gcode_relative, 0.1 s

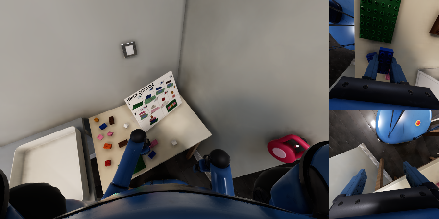R 216 -225 134, 0 0 -100, 0 100 0, 94. L 357 107 70, 0 -1 -100, 91 42 0, 30. Base. Camera 103 -4 869, 58 -3 -82, -6 -100 0

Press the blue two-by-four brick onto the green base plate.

T2 G91 G1 X-17.0 Y19.3 Z-0.5 A0.0 B0.0 C0.0 S20.4
